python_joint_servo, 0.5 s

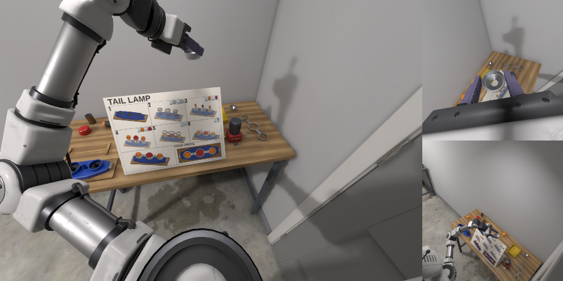R joints -59 95 44 103 74 76 -3, 743 -39 414, 54 -63 -55, -76 -65 -1, 49. Torso joints 546. Base. Camera 250 -13 540, 69 -11 -71, -16 -99 0
arm.servo_j([-1.023, 1.663, 0.768, 1.796, 1.296, 1.334, -0.056])
arm.gripper.move(0.049)
torso.move(0.546)
base.move(0.000, 0.000, 0.000)

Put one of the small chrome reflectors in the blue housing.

arm.servo_j([-1.270, 1.683, 0.758, 1.898, 1.433, 1.334, -0.287])
arm.gripper.move(0.043)
